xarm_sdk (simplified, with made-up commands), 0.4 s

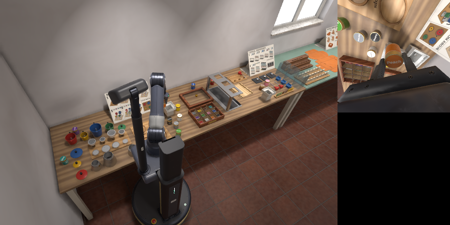R 477 -260 236, 13 -15 -98, 77 63 0, 49. Base. Camera -761 343 1510, 62 -33 -72, -46 -89 1
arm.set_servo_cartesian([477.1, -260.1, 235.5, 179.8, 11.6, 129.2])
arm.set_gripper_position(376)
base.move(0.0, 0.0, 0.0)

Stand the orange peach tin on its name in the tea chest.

arm.set_servo_cartesian([477.0, -259.6, 235.9, 179.9, 11.7, 129.2])
arm.set_gripper_position(301)
base.move(-0.3, -32.3, -0.1)
